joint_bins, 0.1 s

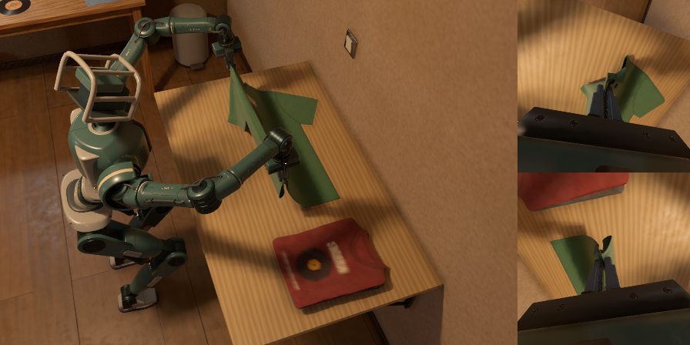R joints 122 40 -114 68 -69 91 -66, 567 -306 992, 11 1 -99, -99 -1 -11, 7. L joints 122 39 -115 66 -69 90 -67, 572 312 989, 11 0 -99, 99 1 11, 4. Torso joints 257. Base. Camera 95 -1263 2387, 23 57 -79, 94 -33 3

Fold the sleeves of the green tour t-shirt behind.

128 122 130 115 129 131 122 18 129 124 130 120 127 129 125 1 128 128 128 128
